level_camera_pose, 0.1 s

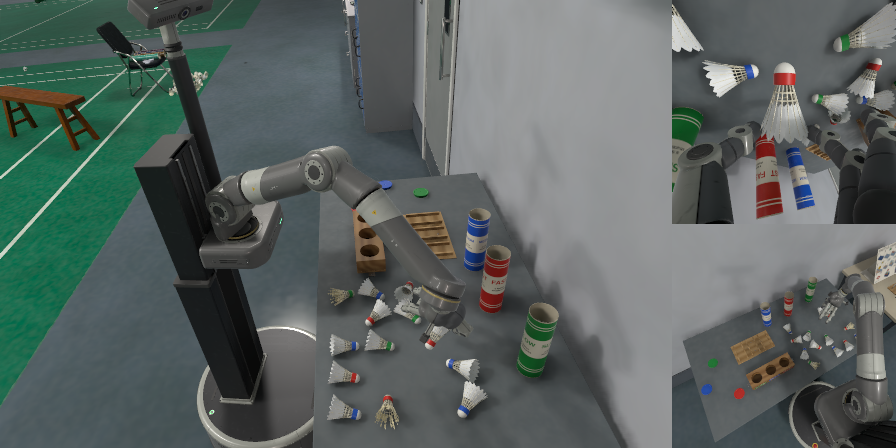R 205 974 840, 13 88 45, -76 -20 61, 58, tips 0 -43 176, 30 105 170, 0 39 178, -30 108 170. Base. Camera 1133, -6 59 80, 100 9 0
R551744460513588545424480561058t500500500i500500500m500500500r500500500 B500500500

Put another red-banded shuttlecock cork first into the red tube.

R558734466522580555421481559043t500505499m500493499r500506495
